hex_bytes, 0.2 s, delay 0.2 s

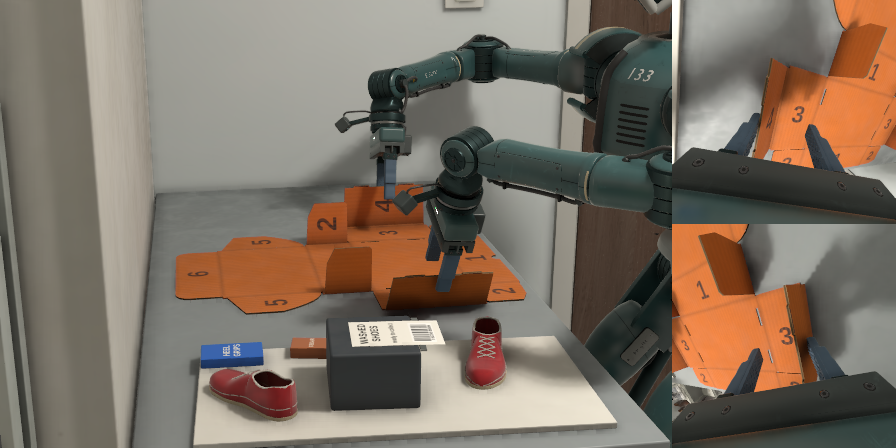R 89 529 1892, -3 94 -35, -15 34 93, 62. L 150 529 1479, -15 94 32, -14 -34 93, 62. Base. Camera 600, 0 30 96, 100 1 0

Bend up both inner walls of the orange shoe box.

80C6BA77A79280D7F56FB80794577388580A8036FB800800800
